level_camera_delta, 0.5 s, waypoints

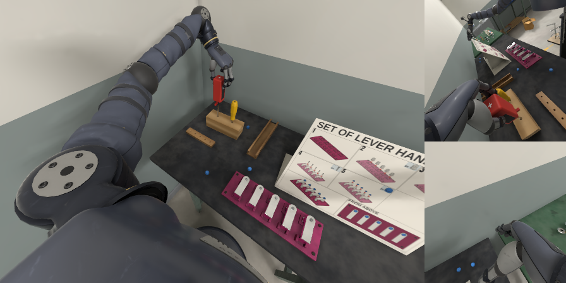R 827 331 37, -25 73 63, 97 17 18, 96, tips 15 -12 123, 21 106 124, 4 106 125, -13 107 122, -28 104 102. L 32 324 563, -1 100 -3, -80 1 60, 36, tips 15 -20 125, 24 -71 125, 6 -70 125, -10 -43 56, -22 -42 51. Base. Head 35 52. Camera 1459, 0 79 61, 100 0 0

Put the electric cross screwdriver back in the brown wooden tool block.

R500500499500500500500i500500500r500500500 L499510500500500500485t504466489i498517495m500515495r500500500l501501500 B500500500
